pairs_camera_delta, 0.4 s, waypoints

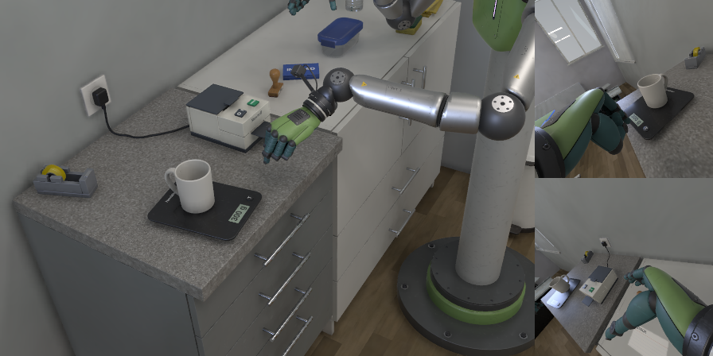R 119 -457 1681, -18 95 -25, -93 -8 35, 96, tips 15 -12 123, 21 106 124, 4 106 125, -13 107 122, -28 104 102. L 3 -42 1380, -38 79 49, 66 -14 74, 0, tips 21 -44 81, 17 -48 125, 6 -44 74, -10 -40 66, -22 -38 60. Camera 1802, -7 -79 -61

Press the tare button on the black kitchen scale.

R: position x=+0 y=+0 z=+0 rotation rx=+0.1 ry=+0.0 rz=+0.0 | L: position x=+19 y=-14 z=-2 rotation rx=+0.0 ry=+0.0 rz=+0.0 thumb thumb_x=+1 thumb_y=-1 thumb_z=+0 index index_x=+0 index_y=+0 index_z=+0 middle middle_x=+0 middle_y=+0 middle_z=+0 ring ring_x=+0 ring_y=+0 ring_z=+0 little little_x=+0 little_y=+0 little_z=+0
